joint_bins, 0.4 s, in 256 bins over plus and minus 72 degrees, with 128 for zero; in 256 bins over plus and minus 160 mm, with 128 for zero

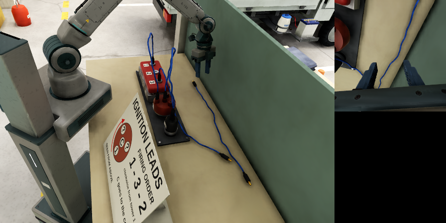R joints 31 43 -23 87 7 49 64, 436 -456 203, -10 -16 -98, 90 -44 -2, 52. Torso joints 615. Base. Camera -521 -678 839, 68 27 -68, 43 -90 7

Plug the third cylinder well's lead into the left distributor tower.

158 124 149 120 125 137 57 119 128 128 128 128
